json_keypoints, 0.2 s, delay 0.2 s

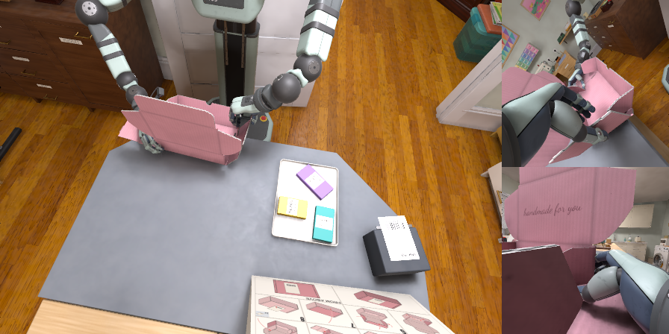R 608 -92 15, 32 80 -50, 90 -10 42, 47, tips 23 15 104, 17 75 105, 3 74 105, -10 69 102. L 541 143 121, -1 -9 -100, 0 100 -9, 31, tips 13 0 104, 17 -44 106, 4 -43 105, -10 -43 103. Base. Camera 1041 231 765, -47 -4 -88, -17 98 5
{"right": {"points": [570.0, -188.0, 75.2, 577.9, -88.4, 0.7, 638.9, -95.0, 28.9], "thumb": [23.2, 14.7, 104.4], "index": [16.9, 75.2, 105.0], "middle": [3.1, 74.4, 105.1], "ring": [-10.4, 68.9, 102.0]}, "left": {"points": [542.6, 154.1, 240.2, 540.9, 168.3, 118.4, 541.1, 117.5, 123.2], "thumb": [13.0, -0.1, 104.2], "index": [17.3, -44.3, 105.9], "middle": [3.7, -43.2, 105.4], "ring": [-10.5, -43.0, 102.5]}, "base": [0.0, 0.0, 0.000]}

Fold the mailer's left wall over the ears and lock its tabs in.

{"right": {"points": [568.6, -186.7, 67.9, 569.8, -87.9, -11.0, 642.1, -94.5, 22.3], "thumb": [13.1, 2.7, 105.1], "index": [17.7, 73.6, 105.4], "middle": [3.1, 73.8, 105.1], "ring": [-10.4, 68.7, 102.0]}, "left": {"points": [541.7, 80.2, 236.7, 540.1, 111.2, 120.1, 540.3, 85.4, 116.2], "thumb": [13.2, -21.8, 104.1], "index": [17.2, -37.8, 102.2], "middle": [3.8, -42.0, 103.1], "ring": [-10.5, -40.9, 102.0]}, "base": [-0.2, -0.1, 0.000]}
